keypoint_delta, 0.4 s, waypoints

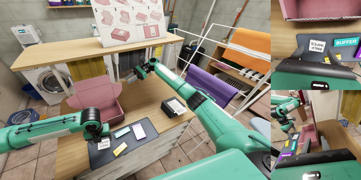R -50 434 575, -84 34 -42, -43 3 90, 36. L -181 579 235, -2 100 0, 97 2 24, 85. Base. Camera 636, 0 67 74, 100 0 0

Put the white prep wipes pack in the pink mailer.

R499500500 L504537500502500501503502499 B500500500
